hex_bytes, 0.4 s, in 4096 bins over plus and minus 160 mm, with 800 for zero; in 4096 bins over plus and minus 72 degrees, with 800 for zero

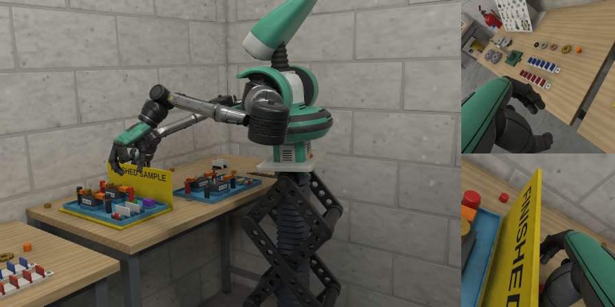R -369 443 1643, 1 100 1, -56 0 83, 50, tips 15 14 124, 23 79 125, 6 79 125, -10 40 66, -21 39 60. L -290 279 1179, 0 100 0, 92 0 38, 36, tips 15 -21 125, 23 -72 126, 7 -72 126, -10 -40 66, -22 -39 59. Base. Camera 502, -1 20 98, 100 3 0

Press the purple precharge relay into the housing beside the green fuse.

8067FF83080A80B8017C1800800800800800800800800800800800800800800800800800800800800800A05800800800800800800800800800800800800800800800800800800
